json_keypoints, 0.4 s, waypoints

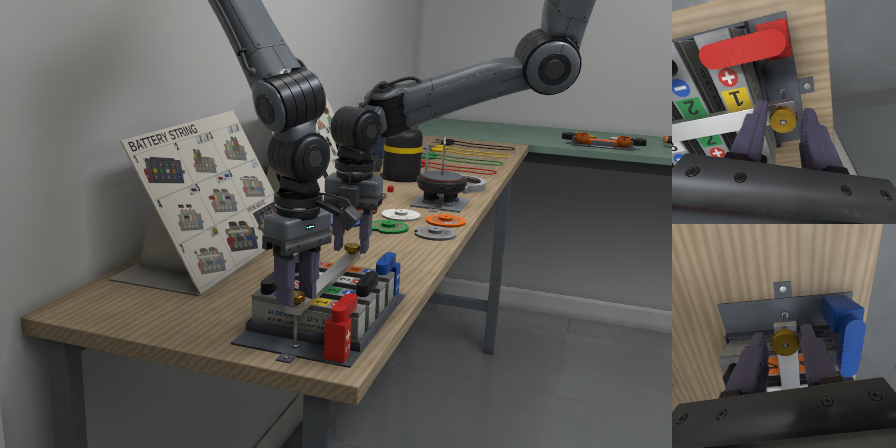R -66 120 93, 0 0 -100, 9 -100 0, 36. L -323 117 93, 0 0 -100, -92 38 0, 36. Base. Camera -1300 -291 516, 90 32 -29, 35 -94 3
{"right": {"points": [-66.6, 119.6, 213.2, -68.7, 147.9, 93.2, -63.4, 91.9, 93.1]}, "left": {"points": [-323.0, 117.3, 213.3, -349.3, 127.6, 93.3, -297.4, 106.2, 93.2]}, "base": [0.0, 0.0, 0.000]}

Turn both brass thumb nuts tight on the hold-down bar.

{"right": {"points": [-67.0, 119.2, 212.9, -78.7, 130.3, 93.0, -54.9, 108.6, 92.9]}, "left": {"points": [-322.5, 117.4, 212.6, -337.7, 111.6, 92.7, -307.4, 122.5, 92.6]}, "base": [0.0, -0.2, 0.000]}
